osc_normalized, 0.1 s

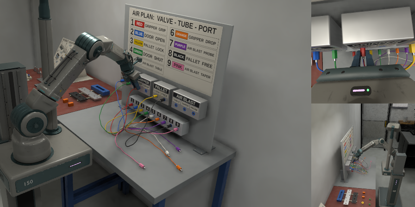R -100 687 1072, 0 50 -86, 100 0 0, 15. Base. Camera 1134 -387 1686, -65 65 -40, 68 73 8

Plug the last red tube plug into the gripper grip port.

[0.000, 0.000, 0.000, 0.000, 0.000, 0.000, 0.54, 0.000, 0.000, 0.000]
